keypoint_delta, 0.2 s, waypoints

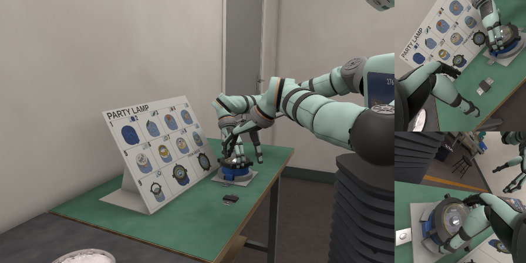R 127 341 1000, 0 100 1, 21 1 -98, 81, tips 13 -15 101, 18 94 101, 3 93 104. L 122 260 792, 0 100 1, 84 0 -55, 81, tips 12 8 104, 18 -86 105, 3 -86 105. Camera 401, 0 23 97, 100 1 0

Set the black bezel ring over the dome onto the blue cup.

R500501501543500499456500500t500516504i499488504m500489502 L500500500496500502503500497t500500501i500500500m500499500
